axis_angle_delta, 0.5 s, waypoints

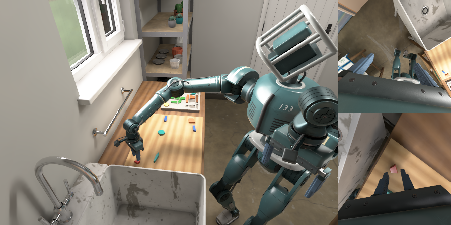R 574 -379 60, 0 0 -100, 13 -99 0, 33. L 381 239 451, 0 0 -100, 0 -100 0, 110. Base. Camera 795 376 887, -41 -71 -58, -86 51 -3

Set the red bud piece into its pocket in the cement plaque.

right position: 0.0 0.3 -3.1; rotation: -0.02 0.07 1.00 1.3
left position: 0.0 0.0 0.0
base: 0.0 0.0 0.0
